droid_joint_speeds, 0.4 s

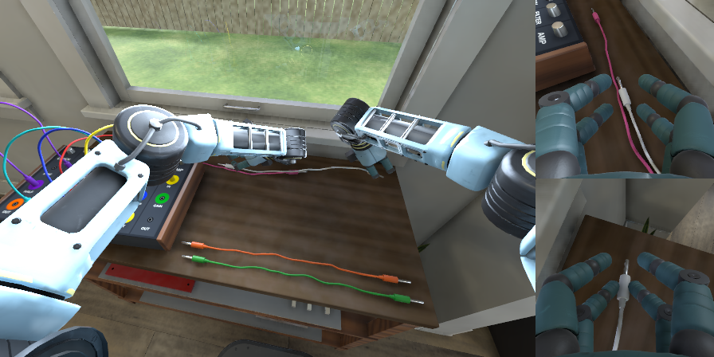R joints 93 14 -109 61 -112 93 29, 621 -221 88, 20 -58 -79, -95 -32 0, 25, tips 19 -21 131, 19 21 131, -19 11 134, -19 -14 134. L joints 93 4 -122 61 -118 97 37, 614 199 80, 32 77 -54, 92 -39 0, 27, tips 19 22 131, 19 -21 131, -19 -21 131, -19 22 131. Torso joints 598. Base. Camera 132 13 536, 66 12 -75, 18 -98 0

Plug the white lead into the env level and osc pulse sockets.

[0.00, 0.00, 0.00, 0.00, 0.00, 0.00, 0.00, 0.78, 0.000, 0.000, 0.000, 0.000, 0.000, 0.000, 0.000, 0.000, 0.000, 0.000, 0.000, 0.000, -0.36, -0.22, -0.36, -0.49, -0.32, -0.11, 0.08, 0.88, 0.000, -0.011, -0.003, 0.000, 0.013, -0.003, 0.000, 0.014, -0.003, 0.000, -0.013, -0.003, 0.000, 0.000, 0.000, 0.000]
